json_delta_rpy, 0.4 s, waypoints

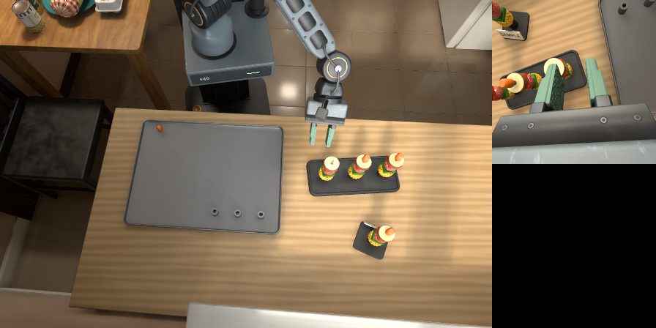R 535 257 1056, 69 -18 -71, -26 -96 -1, 30. Camera 882 50 1865, -35 1 -94, 12 99 -4

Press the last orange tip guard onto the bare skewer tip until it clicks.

{"arm": {"position": {"x": -53.7, "y": -130.9, "z": -30.3}, "rotation": {"roll": -0.6, "pitch": 0.0, "yaw": -16.3}}}
